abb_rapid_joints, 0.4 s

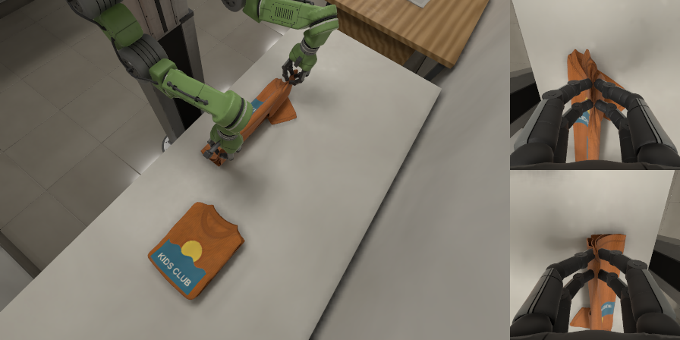R joints 1 -33 57 81 117 152 -64, 356 -201 916, -16 1 -99, -99 0 16, 0, tips 18 -5 146, 18 11 147, -18 9 147, -18 -8 147. L joints 1 -32 58 79 117 151 -64, 361 204 916, -16 1 -99, 99 -1 -16, 1, tips 18 6 147, 18 -11 147, -18 -9 147, -18 7 147. Torso joints 813. Base. Camera 600 -449 1622, -16 34 -93, 80 60 8
T_ROB_R: MoveAbsJ [1.0,-32.9,57.0,81.2,116.8,151.9,-64.1], vmax, fine, tool0;
T_ROB_R: g_MoveTo 0.3;
T_ROB_R: Set_thumb [18.3,-5.4,146.4];
T_ROB_R: Set_index [18.4,10.9,146.9];
T_ROB_R: Set_middle [-18.4,8.7,146.9];
T_ROB_R: Set_ring [-18.4,-8.0,147.0];
T_ROB_L: MoveAbsJ [0.7,-32.3,58.2,78.9,116.5,151.1,-64.4], vmax, fine, tool0;
T_ROB_L: g_MoveTo 0.5;
T_ROB_L: Set_thumb [18.5,5.6,146.7];
T_ROB_L: Set_index [18.4,-11.0,146.7];
T_ROB_L: Set_middle [-18.4,-9.4,146.8];
T_ROB_L: Set_ring [-18.4,7.4,146.7];
Set_torso [812.8];
Set_base [0.0,0.0,0.0];

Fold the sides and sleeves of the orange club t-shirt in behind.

T_ROB_R: MoveAbsJ [1.1,-24.5,53.9,71.9,116.7,152.0,-63.8], vmax, fine, tool0;
T_ROB_R: g_MoveTo 0.0;
T_ROB_R: Set_thumb [18.4,21.4,129.0];
T_ROB_R: Set_index [18.4,-28.0,121.0];
T_ROB_R: Set_middle [-18.4,-30.1,120.3];
T_ROB_R: Set_ring [-18.4,31.4,119.5];
T_ROB_L: MoveAbsJ [0.5,-23.3,55.0,69.2,116.5,151.1,-64.6], vmax, fine, tool0;
T_ROB_L: g_MoveTo 0.0;
T_ROB_L: Set_thumb [18.4,-21.5,129.2];
T_ROB_L: Set_index [18.4,27.5,121.7];
T_ROB_L: Set_middle [-18.4,28.1,121.4];
T_ROB_L: Set_ring [-18.4,-29.7,120.3];
Set_base [0.1,0.0,0.0];
